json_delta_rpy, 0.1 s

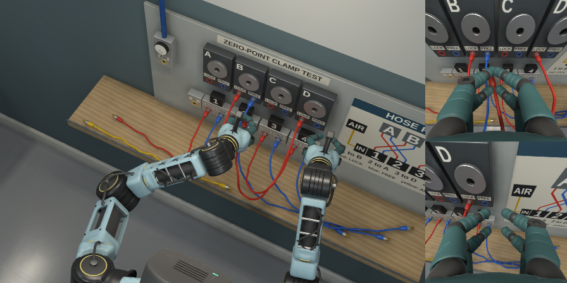R 667 -112 323, 84 11 -53, 13 -99 0, 17, tips 19 -17 131, 19 17 131, -19 17 131, -19 -17 131. L 633 105 315, 87 0 -49, -1 -100 0, 0, tips 19 2 131, 19 -6 133, -19 -12 129, -19 6 132. Base. Camera -162 -157 1559, 48 22 -85, 44 -90 2

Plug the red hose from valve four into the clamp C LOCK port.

{"left": {"position": {"x": 11.6, "y": -6.8, "z": -6.5}, "rotation": {"roll": -0.5, "pitch": -0.9, "yaw": -0.8}}}
